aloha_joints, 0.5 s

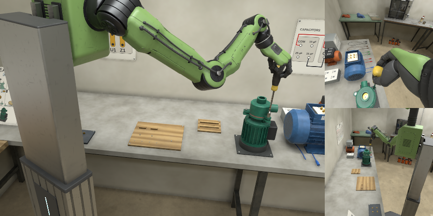R joints 38 35 82 -98 88, 602 -498 385, 42 5 -91, -9 -99 -10, 23, tips 15 27 124, 24 65 125, 6 65 124, -10 41 58. Torso joints 924. Base. Camera -530 -760 767, 72 52 -46, 60 -80 2
[0.668, 0.612, 1.437, -1.706, 1.537, 0.24, 0.015, 0.027, 0.124, 0.024, 0.065, 0.125, 0.006, 0.065, 0.124, -0.010, 0.041, 0.058, 0.924, 0.000, 0.000, 0.000]

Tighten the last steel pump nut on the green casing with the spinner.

[0.507, 0.649, 1.593, -1.565, 1.809, 0.09, 0.017, 0.047, 0.119, 0.023, 0.057, 0.123, 0.006, 0.057, 0.122, -0.011, 0.043, 0.055, 0.923, 0.000, 0.000, 0.000]
